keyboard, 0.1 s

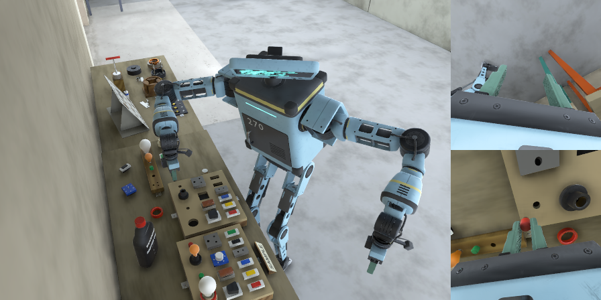R -268 1155 1236, 0 100 0, 35 0 -94, 18. L 517 1150 755, 1 100 -1, -51 0 -86, 68. Base. Camera 1258, -1 63 78, 100 2 0

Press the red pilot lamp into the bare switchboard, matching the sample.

R> d6 f4 s4 x17
